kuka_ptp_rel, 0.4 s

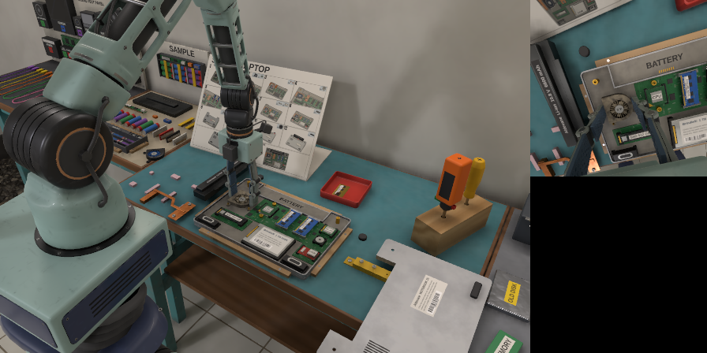R joints 7 49 9 110 -18 22 22, 480 2 36, -1 0 -100, -11 -99 0, 57. Torso joints 445. Base. Camera -277 -503 709, 72 41 -56, 49 -87 -2

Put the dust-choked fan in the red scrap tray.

PTP_REL {A1 2.85, A2 -3.41, A3 1.50, A4 0.37, A5 0.61, A6 3.23, A7 -2.34}
GRIP(52.4)
